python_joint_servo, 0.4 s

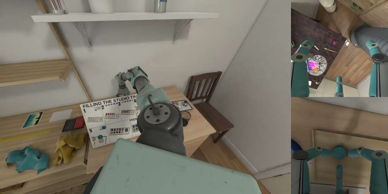R joints 73 64 -116 38 -79 68 -61, 419 -690 34, 2 -2 -100, -98 -20 -1, 47, tips 0 -32 133, 27 16 133, -27 16 133. L joints -11 141 10 101 -68 92 -103, 398 390 466, 0 0 -100, 0 -100 0, 142, tips 0 82 147, 71 -41 147, -71 -41 147. Torso joints 441. Base. Head -74 42. Camera 48 -82 684, 20 -71 -67, -96 -27 0
right.servo_j([1.277, 1.111, -2.022, 0.672, -1.385, 1.190, -1.072])
right.gripper.move(0.047)
right.move_thumb(0.000, -0.032, 0.133)
right.move_index(0.027, 0.016, 0.133)
right.move_middle(-0.027, 0.016, 0.133)
left.servo_j([-0.184, 2.461, 0.169, 1.765, -1.194, 1.606, -1.790])
left.gripper.move(0.142)
left.move_thumb(0.000, 0.082, 0.147)
left.move_index(0.071, -0.041, 0.147)
left.move_middle(-0.071, -0.041, 0.147)
torso.move(0.441)
base.move(0.000, 0.000, 0.000)
head.move(-1.300, 0.734)

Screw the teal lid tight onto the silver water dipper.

right.servo_j([1.182, 1.047, -1.982, 0.547, -1.317, 1.183, -1.141])
right.gripper.move(0.048)
right.move_thumb(0.000, -0.031, 0.133)
